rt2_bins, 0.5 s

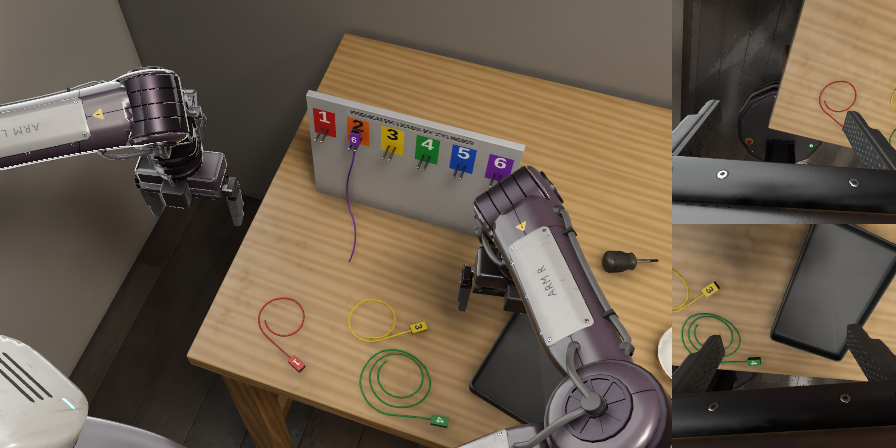R 445 -422 165, 0 0 -100, 0 -100 0, 110. L 511 29 212, 0 0 -100, 0 -100 0, 110. Camera -23 -295 1116, 51 12 -85, 16 -99 -4

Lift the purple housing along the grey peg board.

0 128 128 119 128 128 128 0 128 128 119 128 128 128 0
